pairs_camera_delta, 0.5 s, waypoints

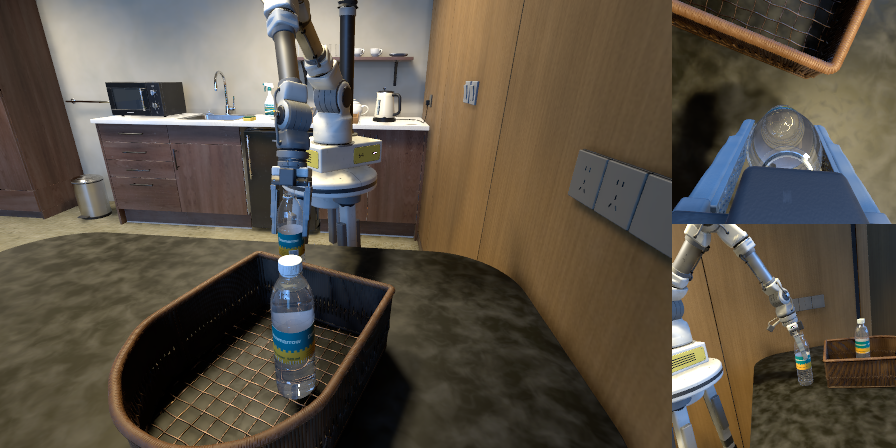R -102 13 777, -5 99 13, -98 -7 17, 59. Camera 1209, 1 -92 -38

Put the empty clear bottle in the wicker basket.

position x=-3 y=-120 z=-67 rotation rx=+0.0 ry=-0.1 rz=+0.0 grip=-3
